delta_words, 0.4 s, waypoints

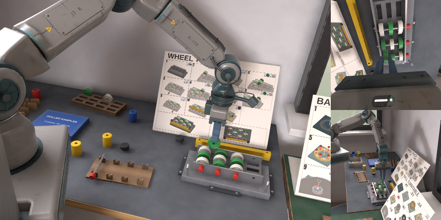R 194 535 792, 0 100 0, -28 0 -96, 13. Base. Camera 648, 3 50 87, 100 -7 0

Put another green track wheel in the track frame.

R right 96 near 73 ccw 1 close 7 B500500500
